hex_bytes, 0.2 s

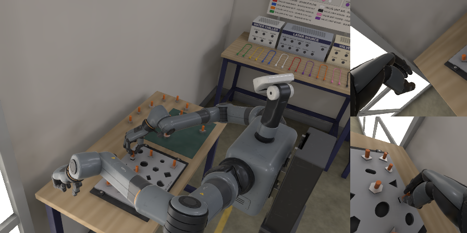R -92 984 1076, -3 100 -3, -98 -4 -17, 4, tips 17 36 123, 24 56 125, 6 56 125, -13 42 57. L -271 856 723, 0 100 0, 83 0 -56, 23, tips 17 -27 124, 25 -66 125, 6 -66 124, -13 -40 66. Base. Camera 1043, 6 58 81, 99 -10 0

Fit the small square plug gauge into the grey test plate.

8027FA841800800800FFF800800800800800800800800800800800800800800800800800800C3E800800800800800800800800800800800800800800800
